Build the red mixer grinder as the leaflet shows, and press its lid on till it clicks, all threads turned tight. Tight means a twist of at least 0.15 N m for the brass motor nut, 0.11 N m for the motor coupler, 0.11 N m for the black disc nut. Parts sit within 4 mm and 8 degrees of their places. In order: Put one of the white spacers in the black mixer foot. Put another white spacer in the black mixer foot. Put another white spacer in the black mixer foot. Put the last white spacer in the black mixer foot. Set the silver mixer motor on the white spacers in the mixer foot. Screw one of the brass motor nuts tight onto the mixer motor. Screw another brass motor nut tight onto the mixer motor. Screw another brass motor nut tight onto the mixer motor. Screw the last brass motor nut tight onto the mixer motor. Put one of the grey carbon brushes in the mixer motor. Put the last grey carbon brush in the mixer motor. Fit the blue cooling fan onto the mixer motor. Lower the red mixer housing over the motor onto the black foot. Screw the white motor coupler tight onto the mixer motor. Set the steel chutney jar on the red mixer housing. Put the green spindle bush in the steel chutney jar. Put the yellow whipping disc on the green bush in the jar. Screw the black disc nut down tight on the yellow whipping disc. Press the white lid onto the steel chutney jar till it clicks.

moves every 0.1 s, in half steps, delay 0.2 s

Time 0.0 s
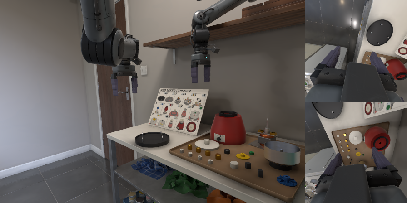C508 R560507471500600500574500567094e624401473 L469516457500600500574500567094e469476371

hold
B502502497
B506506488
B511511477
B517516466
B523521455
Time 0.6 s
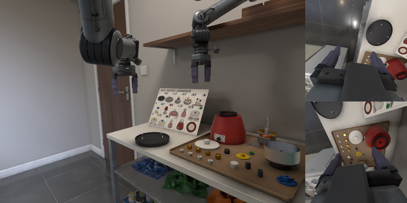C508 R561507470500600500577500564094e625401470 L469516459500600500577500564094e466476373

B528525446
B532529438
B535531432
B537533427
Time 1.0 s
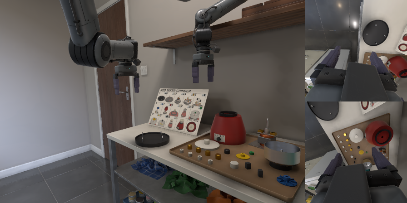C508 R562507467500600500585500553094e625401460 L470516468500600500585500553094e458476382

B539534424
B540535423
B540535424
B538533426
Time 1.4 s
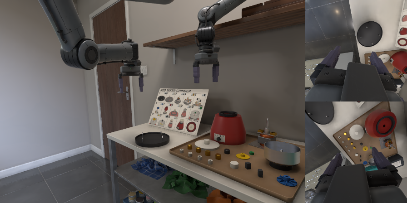C508 R564507460500600500594500533094e624401440 L474516483500600500594500533094e443476401

B536531430
B533529435
B529527442
B525523451
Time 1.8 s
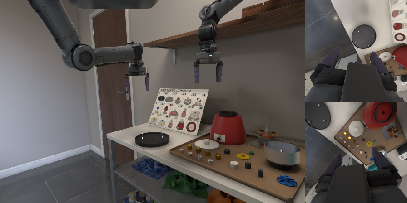C508 R564507454500600500599500511094e618401421 L481516496500600500599500511094e432476423

B520518461
B514513472
B508508483
hold
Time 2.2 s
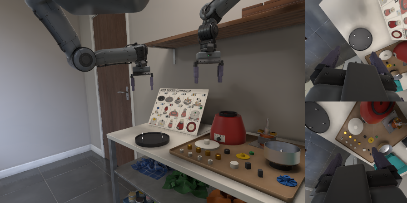C508 R563507450500600500600500496094e610401407 L487516504500600500600500496094e428476442

hold
B500500500
R500502500 L500498500
Re498482512 L500490502e500490500
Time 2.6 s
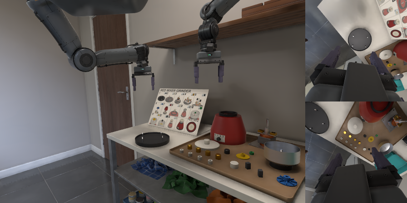C508 R563507450500600500600500495094e609401406 L488516504500600500600500495094e428476443

Re497466524 L500480500e500480500
Re496458530 L500474500e500472500
Re494458533 L500470500e500468500
Re493458535 L500466500e500464500
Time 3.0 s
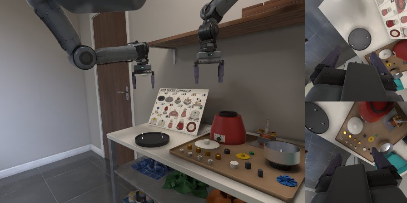C508 R563507450500600500600500495094e609397409 L488513504500600500600500495094e428474443

Re493462535 L500466500e500464498
Re494468531 L500468500e500466498
R500500500e495476524 L500472500e500472500
R500498500e496482516 L500478500e500480500
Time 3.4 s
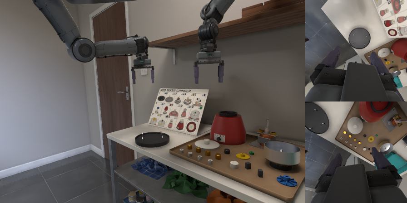C508 R563507450500600500600500495094e607388417 L488506504500600500600500495094e428466443

Re497490508 L500488500e500488500
hold
hold
hold
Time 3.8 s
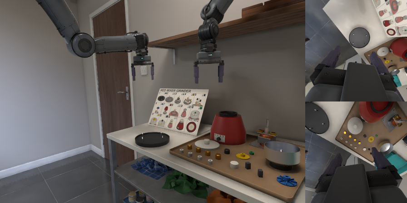C508 R563507450500600500600500495094e606383421 L488502504500600500600500495094e428461443

Re503506490 L500498500
Re507518481
Re509526477
hold
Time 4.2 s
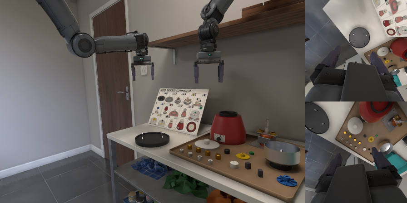C508 R563507450500600500600500495094e607384420 L488502504500600500600500495094e428461443

hold
hold
hold
hold
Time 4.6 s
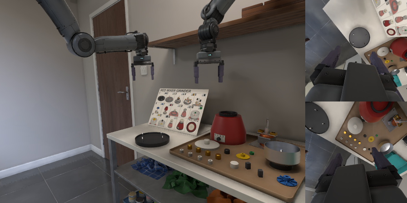C508 R563507450500600500600500495094e607387417 L488502504500600500600500495094e428461443

hold
R502500502502500500500
R505502507506500501500
R509502511508500501500
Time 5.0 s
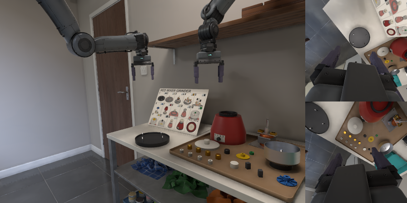C508 R563507450500600500600500495094e607387417 L488502504500600500600500495094e428461443

R512502514508500499500
R516504518512500500500
R518506520514500498500
R522506519514500498500
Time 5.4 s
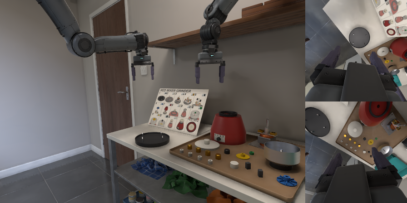C508 R566508453500600508600500495094e609390410 L488502505500600500600500495094e428461443

R525504521517502496500
R528506520517502494500e501538428
R532508520519502494500e495544427
R532510518519502492500e489548426
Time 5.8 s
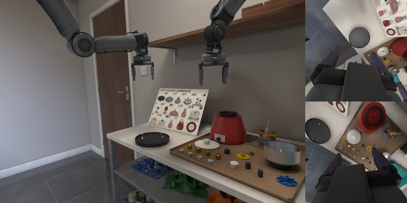C508 R570509457502598518600499494094e609394402 L488502504500600500600500495094e428461443

R537512511515504490500e486552424
R535512513515506490500e479556427
R533516506514506488500e471562428
R533520498512506485500e465562427
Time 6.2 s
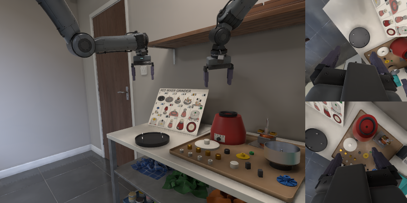C508 R578511460509595530599493491094e608404386 L488502504500600500600500495094e428461443

R527522493510508487500e455568430
R522526489505510489500e448572435
R514532484502508488500e439576442
R505536478497508490500e432576449
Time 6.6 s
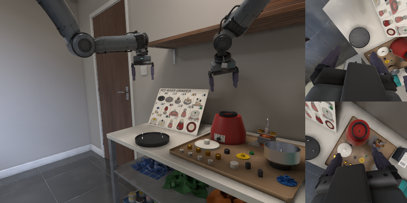C508 R584516460520591537598485485094e600418370 L488502504500600500600500495094e428461443

R495540477495508491500e427574456
R485542476493508493500e422572464
R473544472488508496500e417570471
R461544475488506500500e414566479
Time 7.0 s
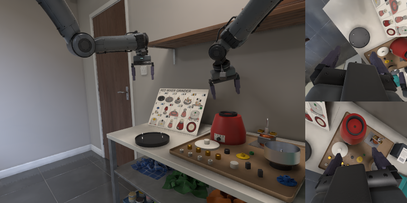C508 R585524455528590533595477480094e585435359 L488502504500600500600500495094e428461443

R450544478486504502500e413560487
R442544478483502506500e412556493
R434540483485500508500e413550499
R427536487485498510500e415544503
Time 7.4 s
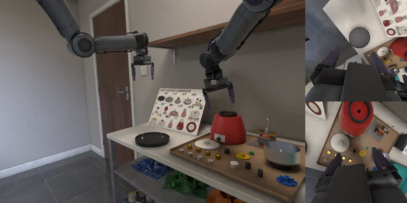C508 R575534450529593522595476478094e566449354 L488502504500600500600500495094e428461443

R423532488484498512500e416538507
R422528494486496514500e422534512
R420524498488496515500e426528515
R423518500490496515500e431522515
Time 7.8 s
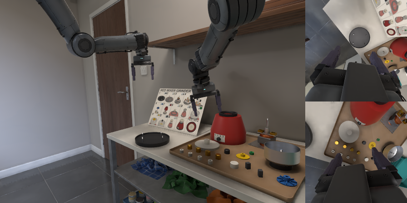C508 R557543447519598510597483483094e543461355 L488502504500600500600500495094e428461443

R427512503490494515500e439516516
R435508504492494513500e446514515
R441506503495494511500e452510514
R451504502495496511500e462508513
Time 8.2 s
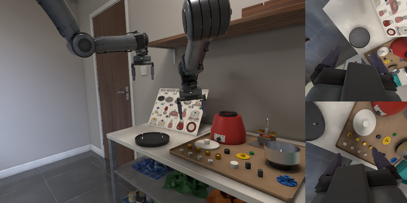C508 R542545447509600504599492487094e532464358 L488502504500600500600500495094e428461443

R461502503495496509500e470506512
R473502505497498506500e479504507
R482500502499498504500
R494500501
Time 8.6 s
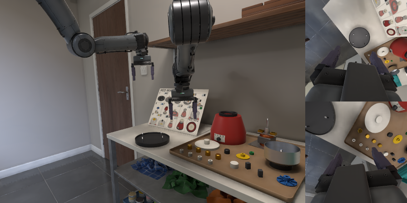C508 R532546448501600500600499491094e523466361 L488502504500600500600500495094e428461443

hold
hold
hold
R500502500 L500504500
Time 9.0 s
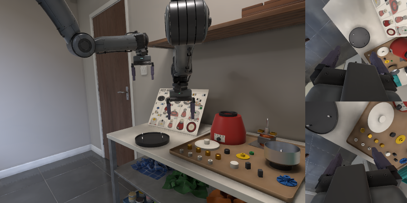C508 R531546448500600500600500491094e522467361 L488502504500600500600500495094e428461443

R500514500e500514500 L500514500e500514500
R500532500e500532500 L500530500e500532500
R500544498e500542500 L500544500e500542500
R500548498e502544502 L500550500e500544498
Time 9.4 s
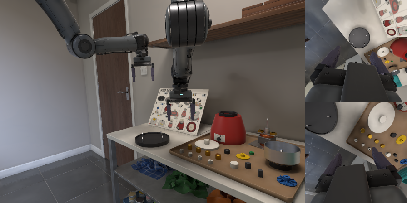C508 R531549448500600500600500491094e522468361 L488504504500600500600500495094e428462443

R502548500e502544502 L500548500e500544498
R502538500e500542500 L500538500e500542502
R500522500e498532498 L500522500e498532504
Re498514498
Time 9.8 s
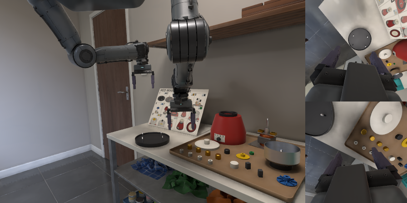C508 R531559448500600500600500491094e522477362 L488515504500600500600500495094e428472442

hold
hold
hold
hold
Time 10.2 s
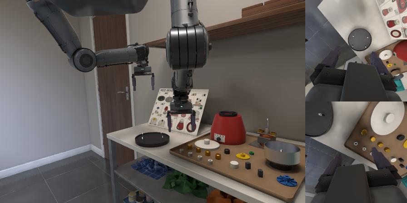C508 R531561448500600500600500491094e522481361 L488516504500600500600500495094e428476443

R500532500500500500460 L467512494500502500500
R500566500500500500460 L431524487500504500500
R498582498498500500460 L408532482500504500500e433538457
R500576498 L408532482500506500500e436536445
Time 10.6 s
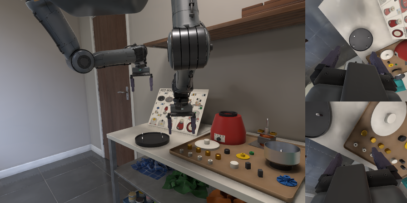C508 R531566448500600500600500491094e522481362 L483518503500600500600500494094e425477442

R500546498500500500460 L408534482500506500500e443532440
R500516500502500500465 L406534482500504500500e449526439
L404534482500504502500e456520436
L406532482500506502500
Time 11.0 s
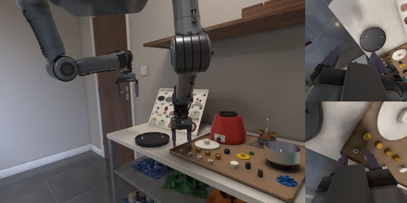C508 R531579448500600499600500491050e525484367 L462525500501600500599500490094e411485431

L406532482500506500500
L405532484500506500500
L406532482500506500500
L406534482500504500500
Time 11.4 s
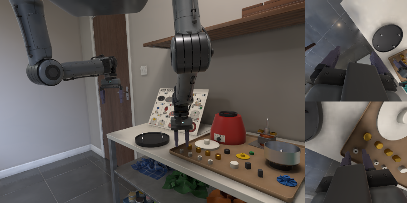C508 R531579448500600500600500491036e525484367 L441532495500600500599500486094e402489417

L406534482500504502500
L410532482500506502500
L421526486
L439522488500502500500
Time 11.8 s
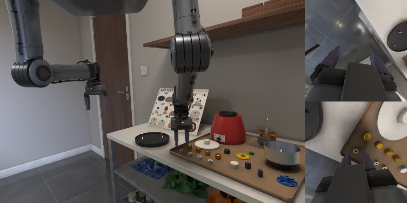C508 R531579448500600500600500491036e525484367 L420540492500600500598500482094e398489406

L467512494500502500500
L488504498
hold
hold
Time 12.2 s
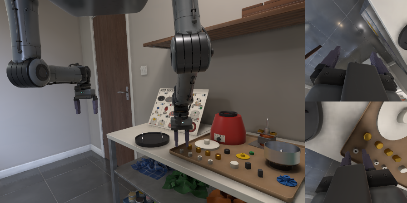C508 R531579448500600500600500491036e525484367 L409544489500600500598500479094e399489400

R498518498500500500496
R498536500
R498536500
R500524502
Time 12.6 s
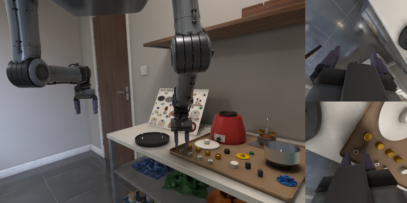C508 R531582447500600500600500491036e525484367 L409544489500600500598500480094e399489400

R500512500
hold
hold
R500500500500500500482
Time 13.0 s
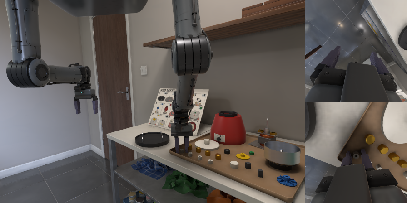C508 R531586448500600500600500491032e526485370 L409544489500600500598500480094e399489400

hold
hold
hold
R500500500500500500496
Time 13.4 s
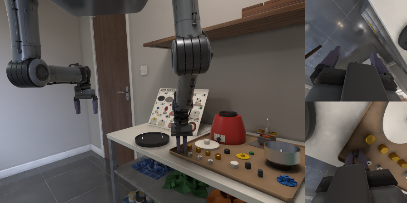C508 R531586448500600500600500491017e526485370 L409544489500600500598500480094e399489400

hold
hold
R500478500
R496456503
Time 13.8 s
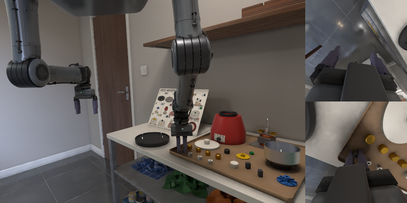C508 R531586448500600500600500491017e526485370 L409544489500600500598500480094e399489400

R479452522500488500500
R460456543500476500500
R448464560500470500500
R443474563500466500500
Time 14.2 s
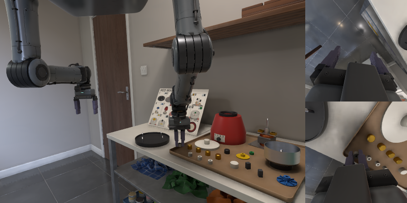C508 R527578451500600500600500498017e526484368 L409544489500600500598500480094e399489400

R441480565500464500500
R441482565500464500500
R439486565498464500500
R439488565500466500500
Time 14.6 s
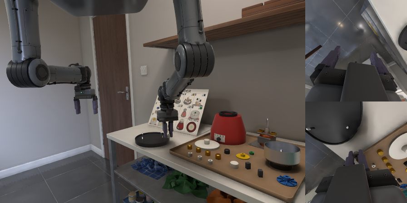C508 R513571467501600500596499527017e530488382 L409544489500600500598500480094e399489400

R441488565500466502500
R441490563500464502500
R439494565500464500500
R439496565500466500500
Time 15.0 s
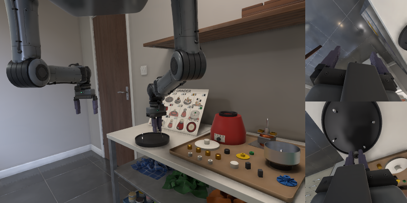C508 R502569479500600500587500548017e529489394 L409544489500600500598500480094e399489400

R441498565500466500500
R444502561500466500500
R453510550500472502500
R467516536502480502500
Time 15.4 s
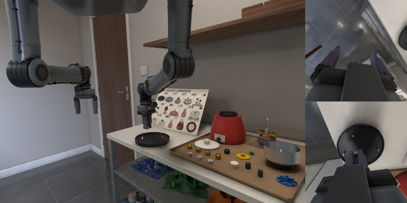C508 R489569493501600500571500570017e524488412 L409544489500600500598500480094e399489400

R482512518502488500500
hold
hold
hold
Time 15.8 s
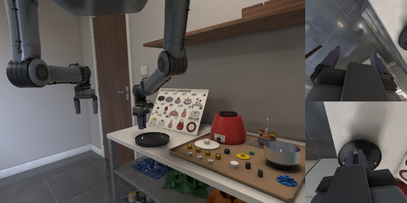C508 R483571500501600500561499579017e520485424 L409544490500600500598500480094e399489400

R500510498
R500522498
R498526498
R500524500
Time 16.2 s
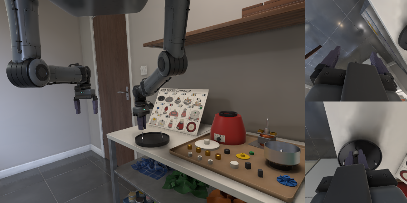C508 R483573500501600500561499579017e520485424 L409544489500600500598500480094e399489400

R500526502
R500530500
R500532498
R500528500
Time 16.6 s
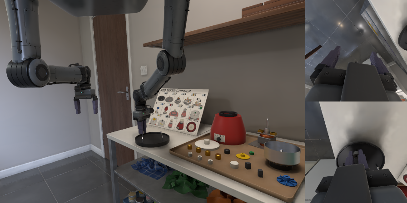C508 R483579500501600500561500579017e519484427 L409544490500600500598500480094e399489400

R500516500
hold
hold
R500502500500500502510
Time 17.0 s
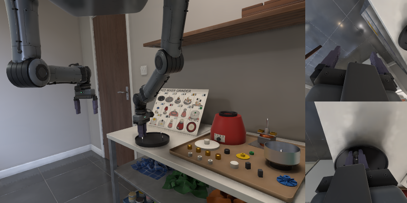C508 R482583500501600500561500579017e518483430 L409544490500600500598500480094e399489400

R500502500500500502509
R500502498500500500500
hold
hold
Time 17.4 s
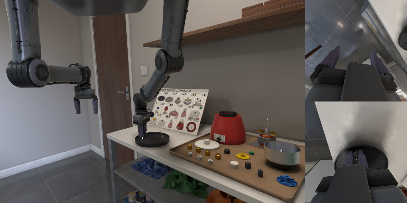C508 R482583500500600500561500579020e518483430 L409544489500600500598500480094e399489400

hold
hold
hold
R500480502
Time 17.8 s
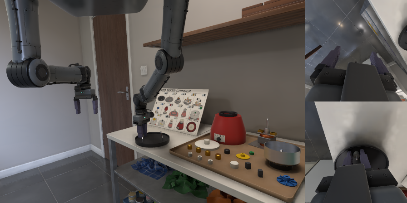C508 R482583499500600500561500579026e518483430 L409544489500600500598500480094e399489400

R504460497500502500510
R521456477500514500500
R542462453498526500500
R556474439498532500500
